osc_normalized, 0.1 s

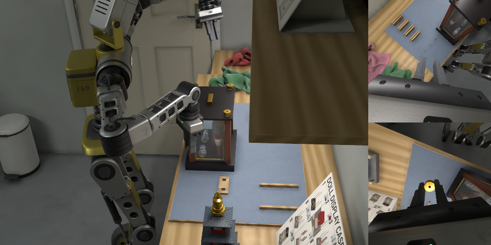R 291 -341 241, -3 -2 -100, -35 94 -1, 23. L 464 301 356, 15 -47 -87, -95 -30 0, 20. Base. Camera 217 -1663 1186, 4 84 -54, 99 -8 -6

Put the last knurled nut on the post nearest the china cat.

[0.014, 0.029, 0.064, -0.001, -0.002, 0.119, 1.00, 0.000, 0.000, 0.000, 0.000, 0.000, 0.000, 0.64, 0.000, 0.000, 0.000]
